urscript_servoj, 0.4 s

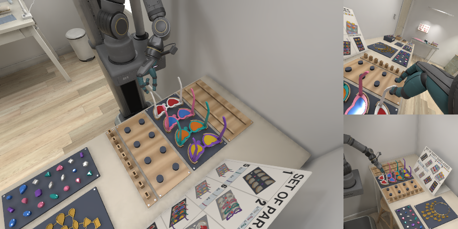R joints -113 25 -92 140 -36 40 147, 388 -4 992, 43 -5 -90, 1 -100 7, 8, tips 13 25 105, 13 54 106, 5 36 62. Torso joints 585. Base. Camera 799 -150 1434, -50 29 -82, 52 85 -2
servoj([-1.9667, 0.4335, -1.5984, 2.4494, -0.6252, 0.6945, 2.5702])
rq_move(231)
set_thumb([0.013, 0.025, 0.105])
set_index([0.013, 0.054, 0.106])
set_middle([0.005, 0.036, 0.062])
set_torso([0.585])
set_base([0.000, 0.000, 0.0000])

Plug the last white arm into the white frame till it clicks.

servoj([-2.4562, 0.4604, -1.9077, 2.3741, -0.4725, 0.9946, 2.4803])
rq_move(230)
set_thumb([0.013, 0.024, 0.105])
set_index([0.012, 0.054, 0.106])
set_middle([0.005, 0.037, 0.062])
